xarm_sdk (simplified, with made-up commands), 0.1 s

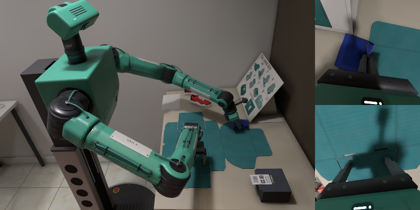R 486 -6 15, 0 0 -100, 100 1 0, 100. L 758 251 25, 42 0 -91, 0 -100 1, 7. Base. Camera 497 -857 940, -15 82 -55, 99 9 -12
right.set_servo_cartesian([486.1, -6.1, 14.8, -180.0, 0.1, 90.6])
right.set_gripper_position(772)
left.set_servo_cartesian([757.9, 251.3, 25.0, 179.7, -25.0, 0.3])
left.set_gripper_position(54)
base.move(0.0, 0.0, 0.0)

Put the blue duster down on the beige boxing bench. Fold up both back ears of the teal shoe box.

right.set_servo_cartesian([486.4, -7.0, 7.9, -179.7, 0.3, 90.6])
right.set_gripper_position(773)
left.set_servo_cartesian([754.4, 279.3, 40.8, 180.0, -24.5, 0.3])
left.set_gripper_position(42)
